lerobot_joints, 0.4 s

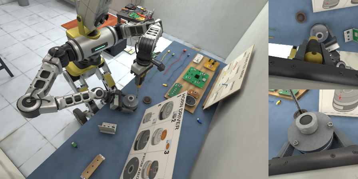R joints 83 55 -101 130 -153 32 58, 440 -51 804, 57 65 -50, 75 -66 0, 92. L joints 118 5 -91 66 -65 102 -113, 452 -16 993, 0 0 -100, 5 -100 0, 32. Torso joints 238. Base. Camera 749 -440 1538, -39 51 -77, 71 69 10
{"right_j1.pos": 83.1, "right_j2.pos": 55.3, "right_j3.pos": -101.3, "right_j4.pos": 129.6, "right_j5.pos": -152.6, "right_j6.pos": 31.8, "right_j7.pos": 58.1, "right_grip.pos": 84, "left_j1.pos": 118.0, "left_j2.pos": 5.0, "left_j3.pos": -90.7, "left_j4.pos": 66.4, "left_j5.pos": -64.6, "left_j6.pos": 102.2, "left_j7.pos": -113.4, "left_grip.pos": 29, "t1.pos": 238.2, "forward.pos": 0.0, "left.pos": 0.0, "turn_left.pos": 0.0}

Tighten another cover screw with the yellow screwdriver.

{"right_j1.pos": 83.1, "right_j2.pos": 55.3, "right_j3.pos": -101.3, "right_j4.pos": 129.6, "right_j5.pos": -152.6, "right_j6.pos": 31.8, "right_j7.pos": 58.0, "right_grip.pos": 80, "left_j1.pos": 122.2, "left_j2.pos": 4.3, "left_j3.pos": -97.5, "left_j4.pos": 65.9, "left_j5.pos": -58.7, "left_j6.pos": 98.7, "left_j7.pos": -59.8, "left_grip.pos": 16, "t1.pos": 238.0, "forward.pos": 0.0, "left.pos": 0.0, "turn_left.pos": 0.0}
